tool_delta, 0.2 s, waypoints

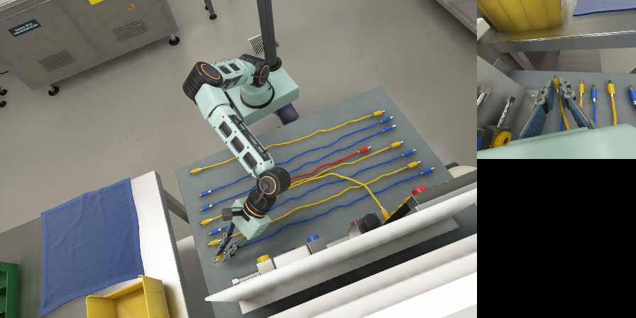R -208 859 133, -60 64 -49, -63 -1 77, 13. Camera 934, -17 88 44, 98 19 0

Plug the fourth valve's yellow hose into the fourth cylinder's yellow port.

R483498463514499489487
